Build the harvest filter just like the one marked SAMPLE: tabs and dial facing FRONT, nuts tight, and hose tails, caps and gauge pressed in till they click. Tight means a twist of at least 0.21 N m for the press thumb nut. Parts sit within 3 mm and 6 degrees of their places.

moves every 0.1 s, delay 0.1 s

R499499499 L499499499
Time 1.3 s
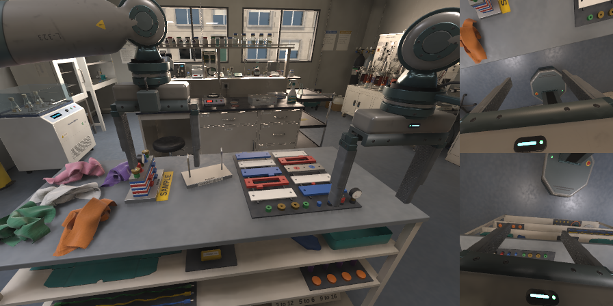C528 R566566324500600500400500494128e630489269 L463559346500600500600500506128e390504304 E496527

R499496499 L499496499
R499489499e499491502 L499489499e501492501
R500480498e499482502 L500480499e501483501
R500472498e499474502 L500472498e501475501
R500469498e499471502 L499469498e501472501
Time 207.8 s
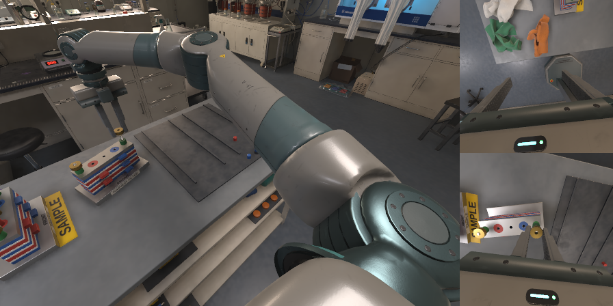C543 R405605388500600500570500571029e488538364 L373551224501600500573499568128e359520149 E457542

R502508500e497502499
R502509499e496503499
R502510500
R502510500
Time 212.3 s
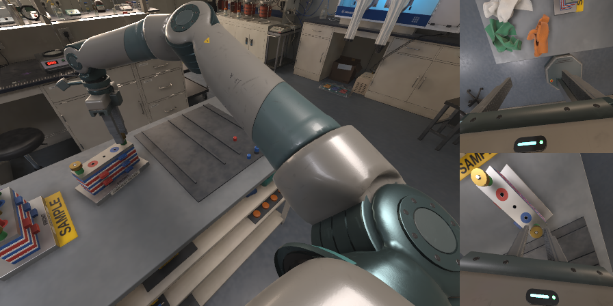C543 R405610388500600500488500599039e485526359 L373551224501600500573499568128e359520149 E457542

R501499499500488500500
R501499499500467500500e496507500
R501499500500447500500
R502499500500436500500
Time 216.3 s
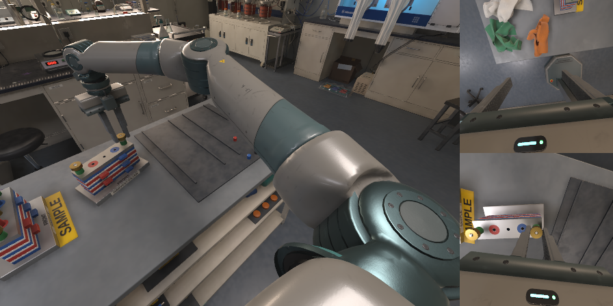C543 R405610388500600500576500566029e488540364 L373551224501600500573499568128e359521149 E457542

R502499500500570500500e496496496
R502499500500572501500
R502499500500572501500e496494497
R502499500500572501500
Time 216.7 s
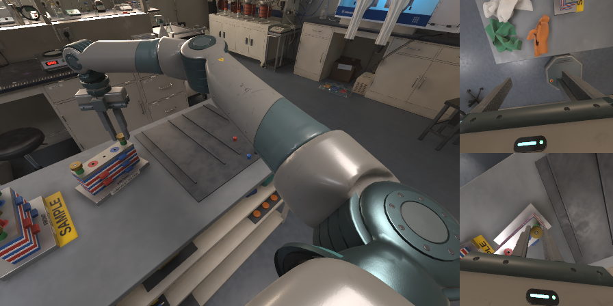C543 R405610388500600500600500495029e487539364 L373551224501600500573499568128e359520149 E457542

R502499500500572500500
R503499500500572500500e496497497
R503499500500572500500
R503499500500572500500
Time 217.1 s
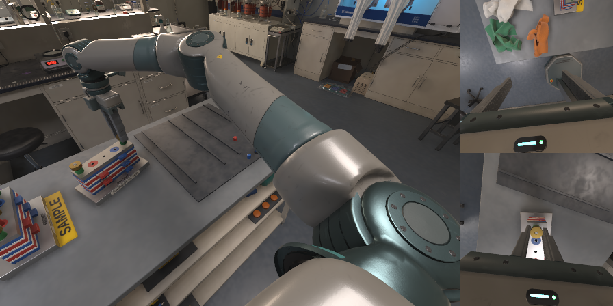C543 R405610388500600500566500425029e487537363 L373550224501600500573499568128e359520149 E457542

R503499500500572500500e496497497
R503499500500572500500
R503499500500572500500e495494496
R503499500500572500500
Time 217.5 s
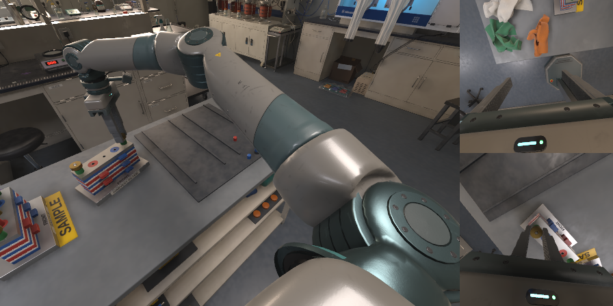C543 R405610388500600500492500400029e487535363 L373551224501600500573499568128e359520149 E457542

R503499500500572500500
R503499500500572500500e495495496
R503499500500572500500
R503499500500572500500
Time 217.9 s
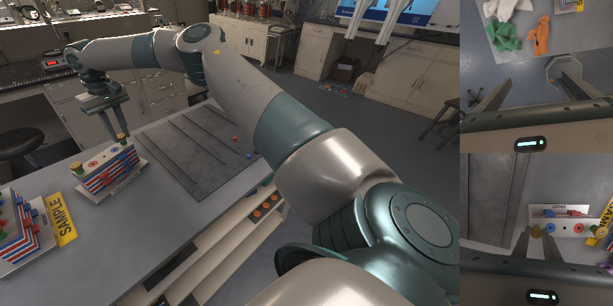C543 R405610388500600500423500436029e487533362 L373551224501600500573499568128e359521149 E457542

R503499500500572500500e494496496
R503499500500572500500
R503499500500572500500e493494495
R502499500500572500500
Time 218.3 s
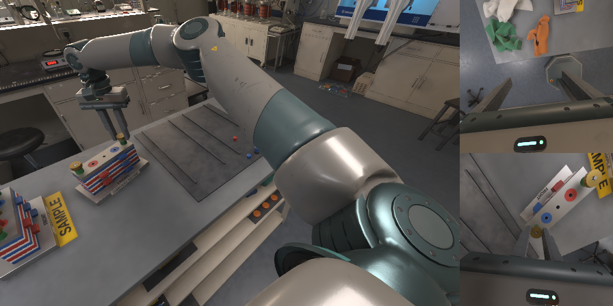C543 R405610388500600500401500510029e486531361 L373551224501600500573499568128e359520149 E457542

R502499500500572500500e492492493
R502499500500572500500
R502499500500572500500
R502499500500572500500e493494494
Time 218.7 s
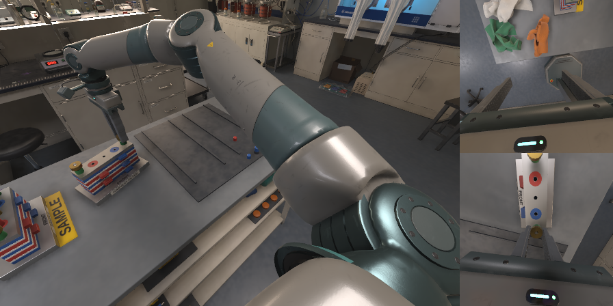C543 R405610388500600500438500578029e485528360 L373551224501600500573499568128e359520149 E457542

R502499500500560500500
R502499500500539500500
R502499500500519500500
hold
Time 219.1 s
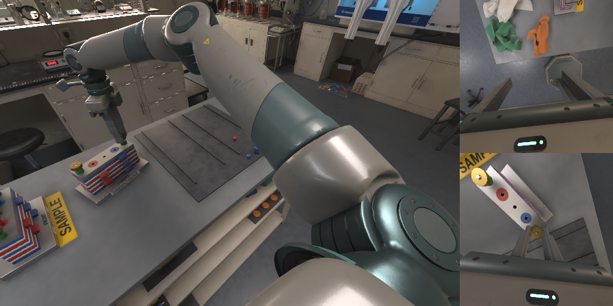C543 R405611388500600500494500600029e484526359 L373551224501600500573499568128e359521149 E457542

hold
hold
R502499500500500500510
hold
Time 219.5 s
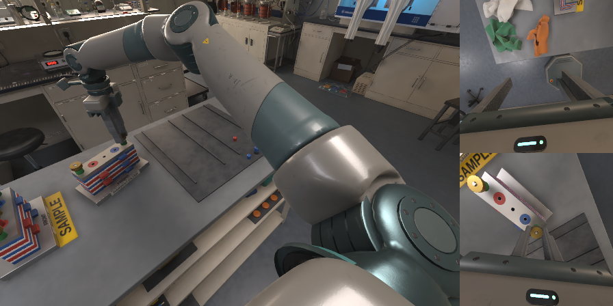C543 R405611388500600500497500600029e484526359 L373551224501600500573499568128e359521149 E457542

hold
hold
R502499499500496500500
R502499499500478500500
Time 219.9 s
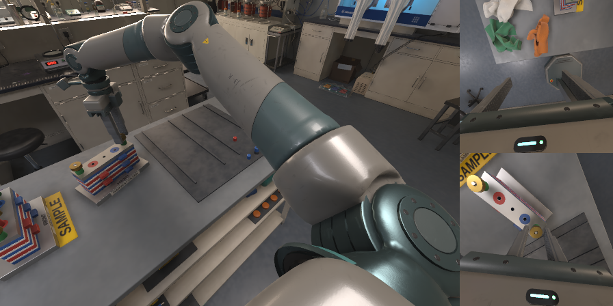C543 R405611388500600500497500600039e484526359 L373551224501600500573499568128e359521149 E457542

R502499499500457500500e498509502
R502499500500440500500
R501499500500433500500e498511502
R502499500500430500500
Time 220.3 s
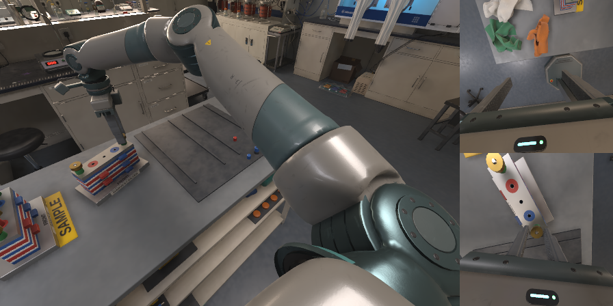C543 R405610388500600500446500584039e485528360 L373551224501600500573499568128e359521149 E457542

R502499500500429500500
R502499499500429500500e498512503
R502499500500429500500
R502499500500430500500e497509501
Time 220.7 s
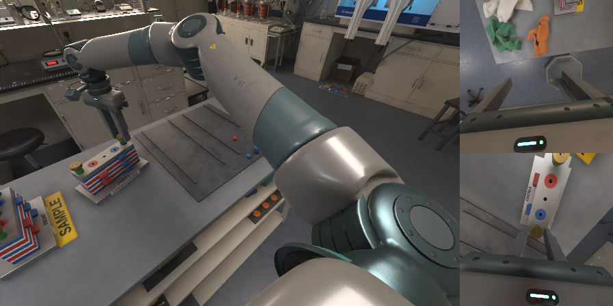C543 R405610388500600500402500521039e486531361 L373551224501600500573499568128e359521149 E457542

R501499500500429500500
R501500500500429500500
R502500499500429500500e497510501
R502499500500430500500
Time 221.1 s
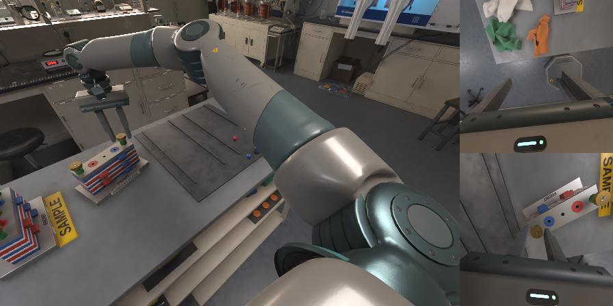C543 R405611388500600500416500445039e486533362 L373551224501600500573499568128e359521149 E457542

R502499500500430500500
R502499499500429500500e497508500
R502499500500429500500
R501499500501429500500
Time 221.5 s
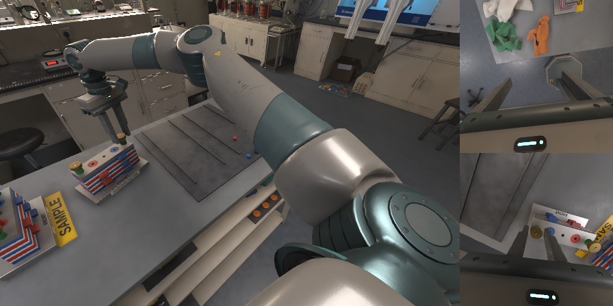C543 R405610388500600500479500402039e487535363 L373551224501600500573499568128e359520149 E457542

R501499500501429500500e497505499
R502499499500429500500
R502499500500429500500
R502499500500430500500
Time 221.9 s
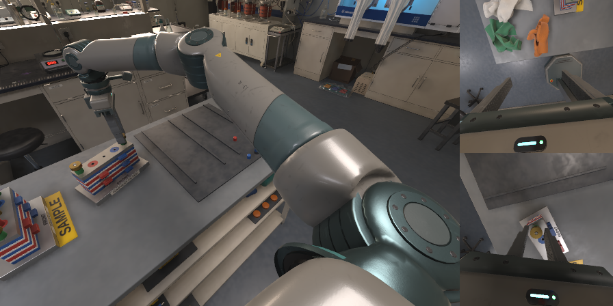C543 R405610388500600500555500416039e487537363 L373551224501600500573499568128e359521149 E457542

R502500500500430500500e498507500
R502499500500430500500
R502499500500429500500
R501499499500429500500e497507499
